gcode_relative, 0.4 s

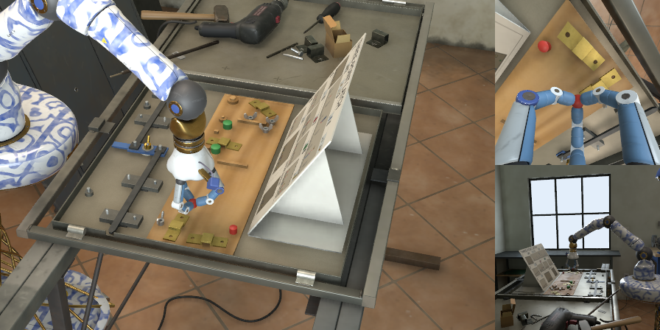R 590 -156 949, 2 0 -100, -96 -29 -2, 11, tips 0 -13 131, 12 7 132, -12 7 131. Base. Camera 1014 -1362 2024, -20 77 -61, 97 26 1

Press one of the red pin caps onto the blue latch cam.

G91 G1 X-53.9 Y73.9 Z0.2 A-0.3 B0.5 C31.5 S0.0
